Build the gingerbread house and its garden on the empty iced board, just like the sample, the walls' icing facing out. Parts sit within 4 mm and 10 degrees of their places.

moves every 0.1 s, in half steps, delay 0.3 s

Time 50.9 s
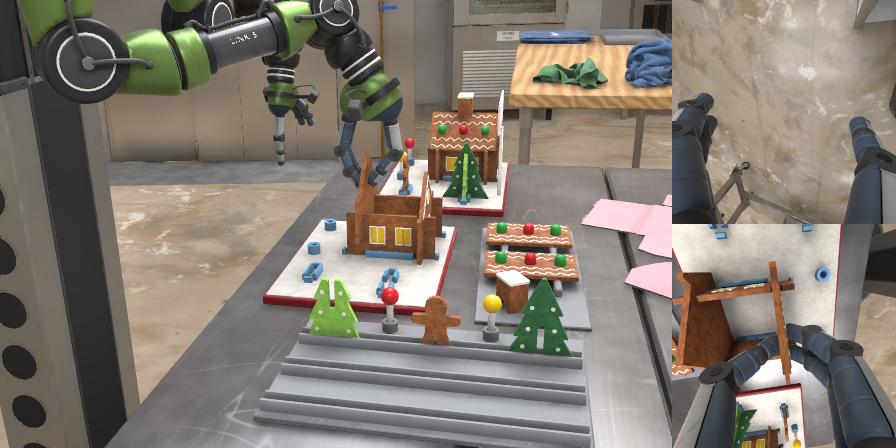C519 R505585528492600502404492526001t500490645i512508647m488508647e416531492 L470606682515592536464539415126t500575645i512426647m488426647e435532598

R497514499
R497506499
hold
hold
hold
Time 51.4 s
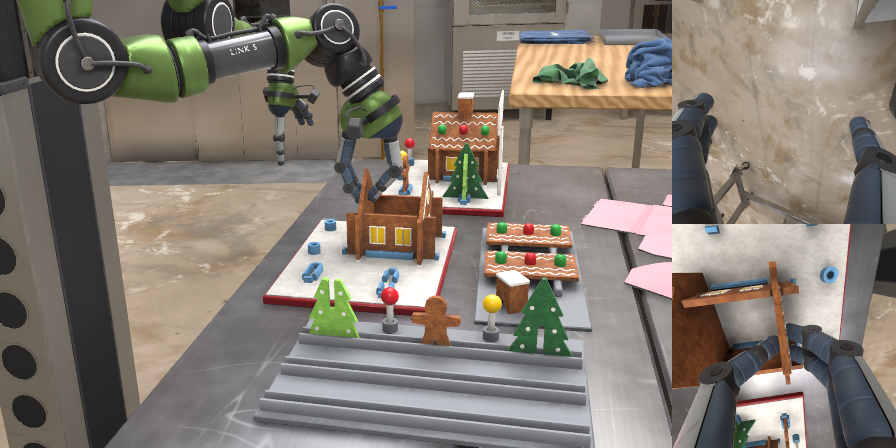C519 R505589528492600502404492526001t500490645i512508647m488508647e416532492 L469606682515592536464539415126t500575645i512426647m488426647e435532598

hold
R497498497
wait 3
Rt500507497i500493497m500494497
R497496499t500503499i500498499m500498499
Rt500499500i500501500m500501500
Rt500498500i500502500m500502500
Rt500497500i500503500m500503500
R497494499t500500499i500500499m500500499
R497474499t500496500i500505500m500505500
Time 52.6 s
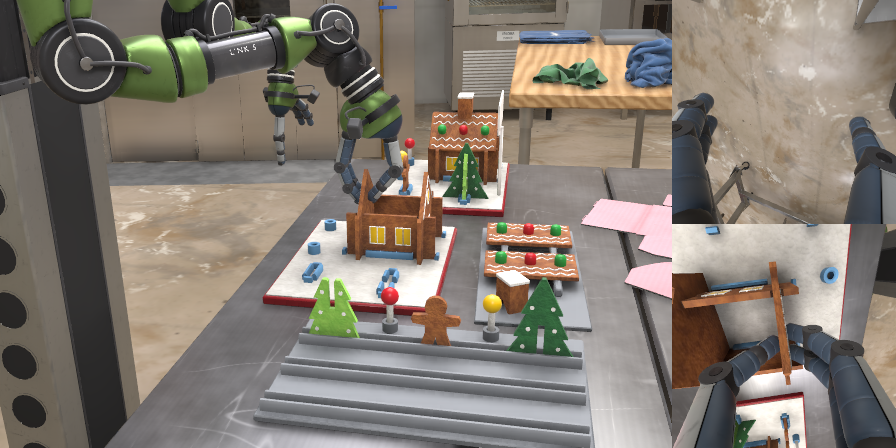C519 R505589528492600502404492526004t500488645i512509647m488509647e416532491 L470606682515592536464539415126t500575645i512426647m488426647e435532598

R497450499t500492500i500510500m500509500
R499426496
R504412494
R532422478499500498500
R564442460499498498500t500496500i500504500m500504500
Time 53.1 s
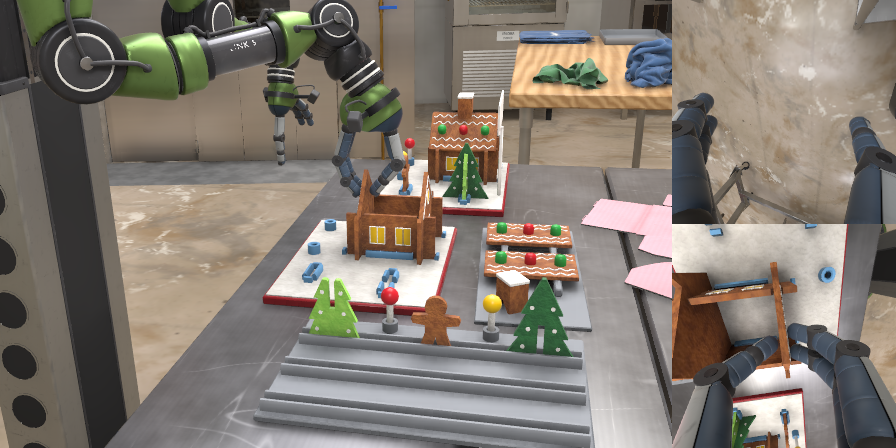C519 R505584528492600502404492526016t500482645i512516647m488516647e416532491 L470606682515592536464539415126t500575645i512426647m488426647e435532598

R596468443499498496500t500488501i500512500m500512500
R614488432499498496500t500480501i500520500m500520500
R621498429498496494500t500475500i500525500m500526500
R623502427498496494500t500473500i500527500m500528500
R623502427499496492500t500474499i500528499m500526499
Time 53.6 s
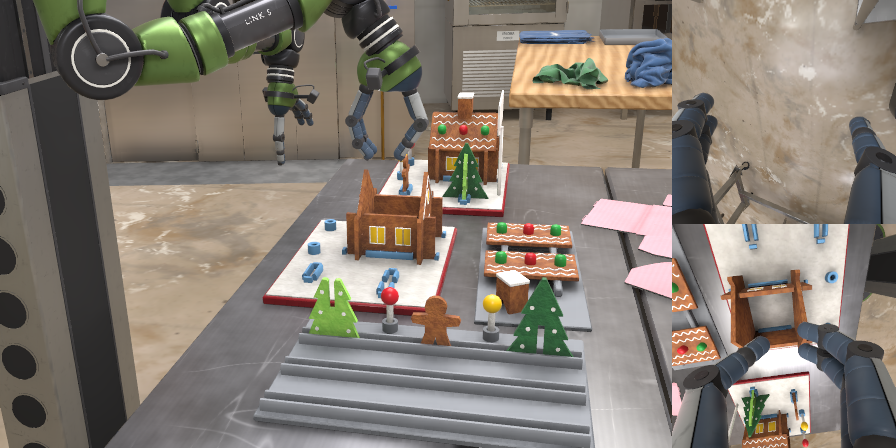C519 R517571521493600502403493525036t500472646i512526647m488526647e426530494 L469606682515592536464539415126t500575645i512426647m488426647e435532598

R621502428499498492500t500472499i500528499m500528499
R617504429499498492500t500481499
R610508433t500490500
R589510445498498494500t500497500i500503500
R564510460t500499500
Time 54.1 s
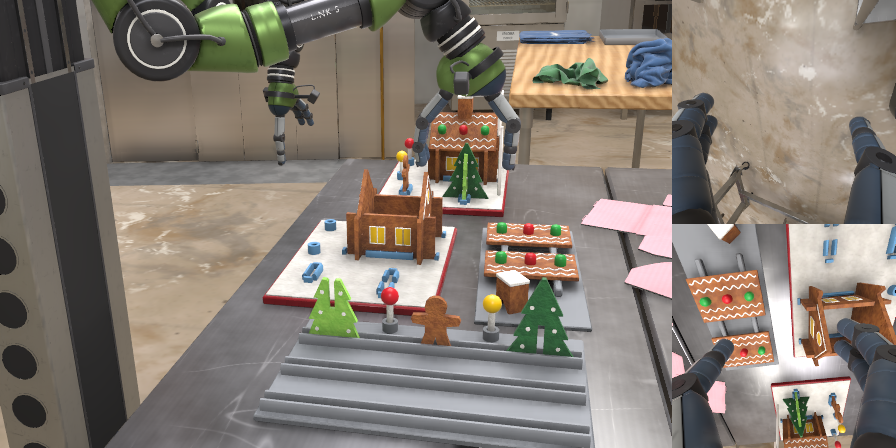C519 R544572506497600501403497523119t500431646i512568647m488567647e446523494 L469606682515592536464539415126t500575645i512426647m488426647e435532598

R535506479499498496500
hold
hold
hold
hold
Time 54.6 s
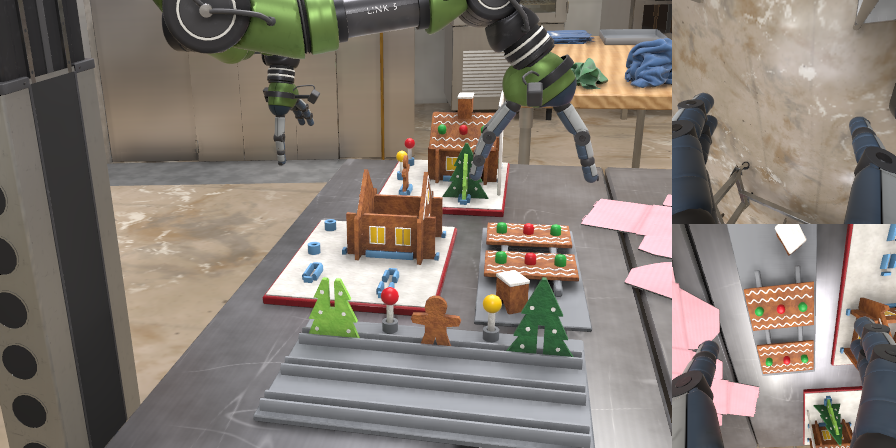C519 R561574497499600500402499522126t500425645i512574647m488574646e457517492 L470606682515592536464539415126t500575645i512426647m488426647e435532598

hold
R497504499 L497502499
R497514499e500516500 L497514499e500514500
R497530497e500532500 L497530499e500532500
R497548497e500548500 L497546499e500548500
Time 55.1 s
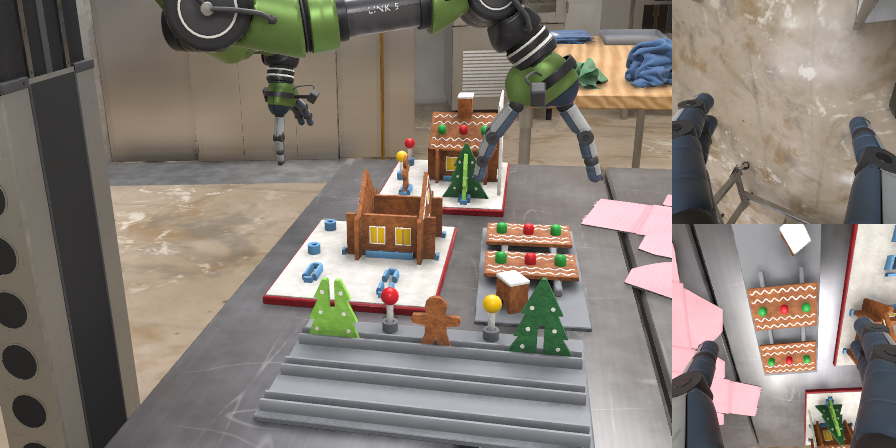C519 R561574497500600500402500521126t500425645i512574647m488574646e457517492 L469606682515592536464539415126t500575645i512426647m488426647e435532598

R497560499e500552500 L497560499e501554502
R497562499e500554500 L497562499e501554502
R497558499e500554500 L497558499e501554502
R497554499e500554500 L497554499e501554502
R497554499e500554500 L497554499e501554502
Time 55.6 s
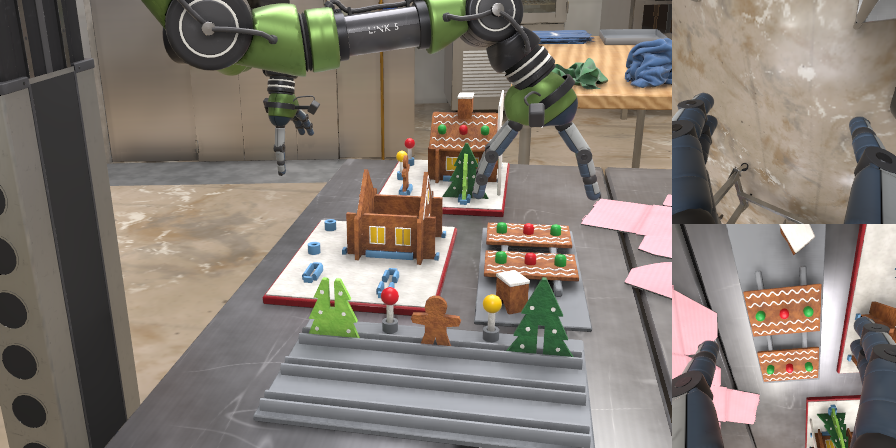C519 R560583497500600500402500521126t500425645i512574647m488574646e457526492 L469615682515592536464539415126t500575645i512426647m488426647e435541598

R497552499e500554500 L497552499e500554500
R497548499e500554500 L499548498e500554500
R497538499e500554500 L499538498e499554498
R497524499e500538500 L499524498e499538498
hold
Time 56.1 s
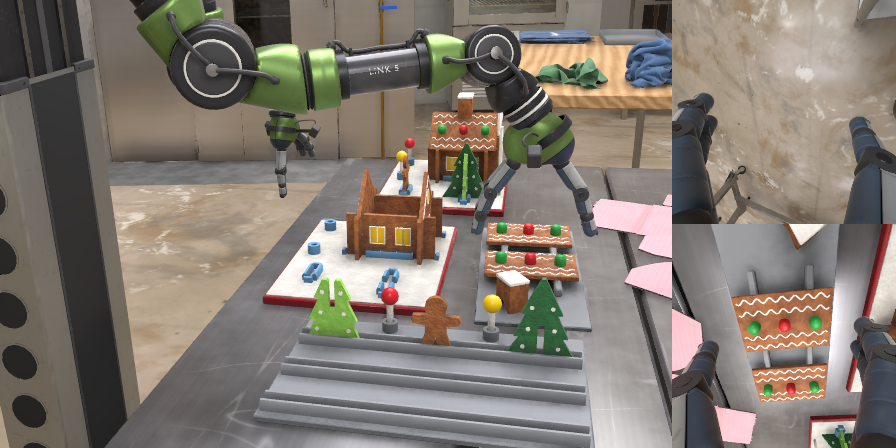C519 R560595497500600500402500521126t500425645i512574647m488574646e457538492 L469627682515592536464539415126t500575645i512426647m488426647e435553598

hold
hold
R497518499
R497534499
R497542499
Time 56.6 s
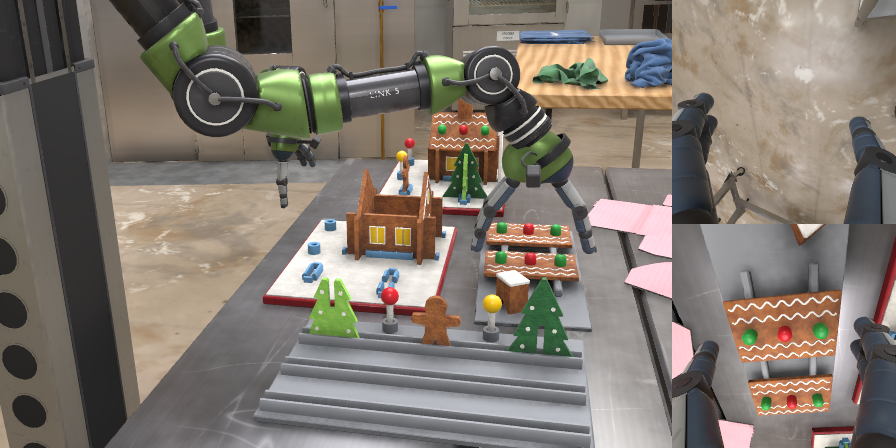C519 R560599497500600500402500521126t500425645i512574647m488574646e457543492 L469631682515592536464539415126t500575645i512426647m488426647e435557598

R496538499
hold
R496510499
R497502499
Rt500504500i500496500m500495500
